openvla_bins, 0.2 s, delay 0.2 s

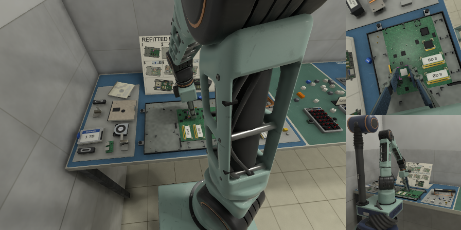R 91 -18 663, 26 57 78, 10 79 -61, 33. Base. Head -6 52. Camera 1398, 0 -62 -79

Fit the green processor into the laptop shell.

128 129 128 128 128 128 80 128 128 128 128 128
